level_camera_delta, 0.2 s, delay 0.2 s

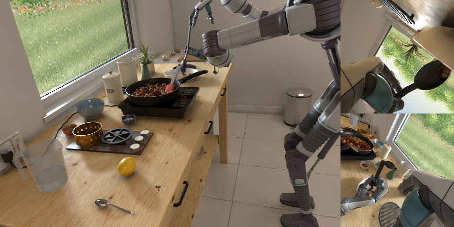R 197 247 1905, 0 100 0, -96 1 -28, 119, tips 21 -14 152, 30 130 154, 6 130 155. L 78 391 1757, -81 -43 -40, 42 4 -91, 13, tips 21 -39 153, 30 -71 155, 7 -73 155. Base. Camera 1461, -4 43 90, 100 10 0

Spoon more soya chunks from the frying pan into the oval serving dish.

R500500501t500500500i500500500m500500500 L495502498501500497487t504484495i499513495m500504498 B500500500
